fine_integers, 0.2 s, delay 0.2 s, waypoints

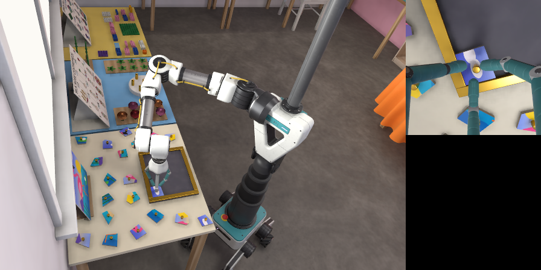R 446 -286 54, 0 0 -100, -25 97 0, 22, tips 0 -17 199, 15 9 199, -15 9 199. Base. Camera 1061 312 1328, -58 -39 -72, -67 72 16
44572,-28626,5384,4003,-31113,5,2155,0,-1699,19901,1518,858,19937,-1461,888,19941,0,0,0

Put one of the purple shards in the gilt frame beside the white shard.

44786,-43490,5384,16495,-26743,35,2151,0,-1707,19898,1534,855,19931,-1455,901,19935,-1,-47,4
